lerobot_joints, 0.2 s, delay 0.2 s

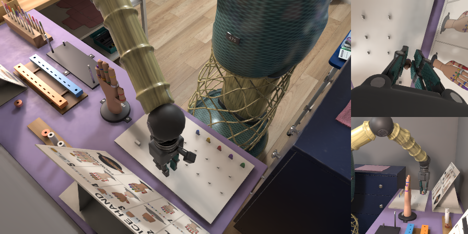R joints 119 7 55 95 -60 -61 -14, 706 139 887, 0 0 -100, 100 -9 0, 18. Torso joints 552. Camera 952 375 1628, -44 -37 -82, -67 74 2
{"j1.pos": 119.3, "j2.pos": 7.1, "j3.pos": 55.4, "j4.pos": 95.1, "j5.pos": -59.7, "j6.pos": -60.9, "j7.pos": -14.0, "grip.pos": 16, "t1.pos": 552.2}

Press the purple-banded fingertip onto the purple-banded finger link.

{"j1.pos": 128.2, "j2.pos": 11.7, "j3.pos": 53.0, "j4.pos": 99.1, "j5.pos": -52.6, "j6.pos": -62.3, "j7.pos": 5.4, "grip.pos": 0, "t1.pos": 552.5}
